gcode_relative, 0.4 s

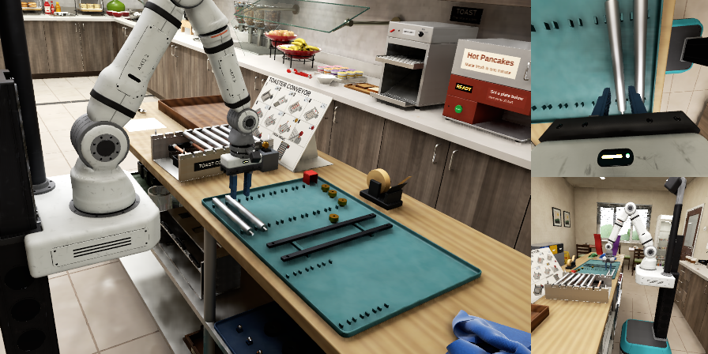R 437 -2 64, 0 0 -100, -100 -2 0, 32. Base. Camera -152 -1054 635, 50 77 -39, 85 -52 6

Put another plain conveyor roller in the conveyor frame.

G91 G1 X0.3 Y-25.9 Z-36.2
